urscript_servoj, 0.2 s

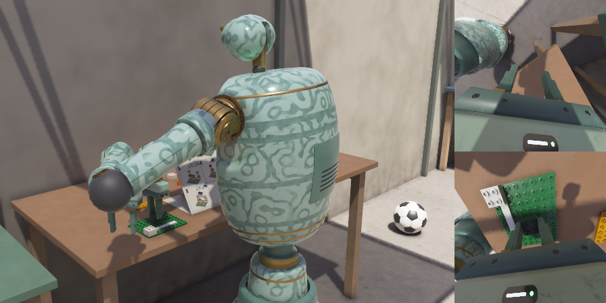R joints 65 -4 -81 72 91 -109 30, 433 80 43, -1 1 -100, 98 -20 -1, 30. L joints 28 71 -39 132 101 -109 22, 330 323 112, 0 0 -100, 91 42 0, 51. Torso joints 317. Base. Camera -603 1175 692, 54 -80 -28, -83 -56 -1
servoj([1.1296, -0.0707, -1.4158, 1.2571, 1.5847, -1.8952, 0.5224]) # right
rq_move(184) # right
servoj([0.4970, 1.2467, -0.6783, 2.3082, 1.7600, -1.9059, 0.3755]) # left
rq_move(138) # left
set_torso([0.317])
set_base([0.000, 0.000, 0.0000])

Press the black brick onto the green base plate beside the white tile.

servoj([1.1322, -0.0687, -1.4112, 1.2431, 1.5729, -1.8853, 0.5175]) # right
rq_move(207) # right
set_base([0.000, 0.000, -0.0002])
